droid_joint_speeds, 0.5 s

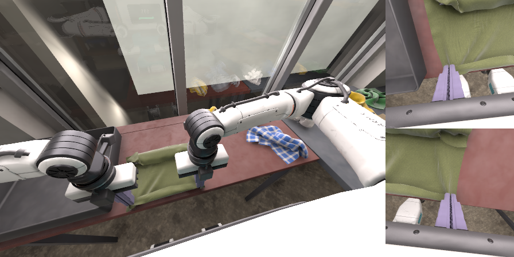R joints 80 30 -90 129 83 -90 98, 285 -78 829, -6 1 -100, 0 -100 -1, 2. L joints 86 45 -97 135 85 -85 90, 287 149 829, -6 0 -100, 0 -100 0, 2. Torso joints 309. Base. Head -14 49. Camera 146 -19 1275, 64 -16 -75, -25 -97 0

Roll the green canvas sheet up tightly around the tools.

[0.08, 0.00, 0.06, 0.05, 0.04, -0.05, 0.04, 1.00, 0.08, 0.01, 0.07, 0.04, 0.06, -0.05, 0.03, 1.00, 0.000, 0.000, 0.000, 0.000, 0.00, 0.00]
